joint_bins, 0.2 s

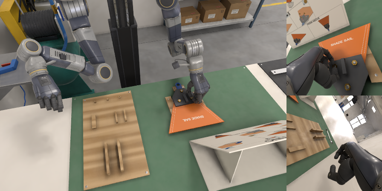R joints -9 38 59 118 18 -113 -76, 458 -335 135, 37 -12 -92, 82 51 26, 10, tips 18 29 106, 18 65 108, 6 43 74, -10 40 66, -21 39 59. L joints 64 15 -63 117 8 -88 24, 448 235 12, -1 -14 -99, -96 -29 5, 1, tips 18 -35 106, 20 -59 107, 7 -43 71, -10 -40 62, -21 -39 56. Torso joints 626. Base. Camera 909 -79 699, -61 11 -78, 22 98 -3

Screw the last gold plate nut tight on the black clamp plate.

128 128 128 127 128 129 128 28 128 128 128 128 128 128 128 128 128 128 128 128 128 128 128 148 136 133 116 192 141 46 0 128 129 129 128 127 129 128 128 127 128 128 126 128 127 127 128 128 128 128
